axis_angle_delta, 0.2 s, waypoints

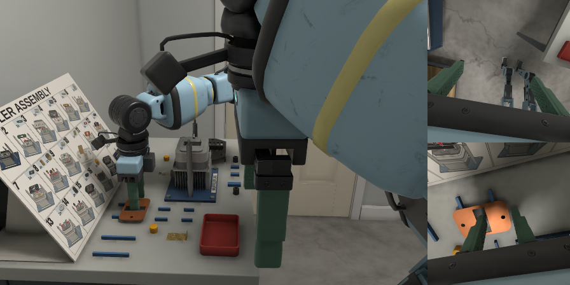R 637 -153 20, 1 0 -100, -4 -100 0, 41. L 411 287 282, 0 0 -100, 0 -100 0, 110. Base. Camera 452 575 471, 1 -92 -39, -100 -1 0

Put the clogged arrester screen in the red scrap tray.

right position: -0.2 -0.1 1.5
base: 0.0 0.0 0.0
